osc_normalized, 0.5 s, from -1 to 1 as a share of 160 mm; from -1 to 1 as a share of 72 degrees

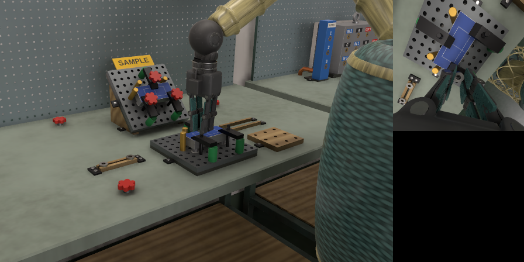R 521 132 112, -1 1 -100, -97 -26 0, 19. Base. Camera -259 804 489, 72 -60 -36, -63 -77 3

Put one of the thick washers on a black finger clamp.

[0.009, 0.001, -0.029, 0.000, 0.000, 0.000, 1.00, 0.000, 0.000, 0.000]
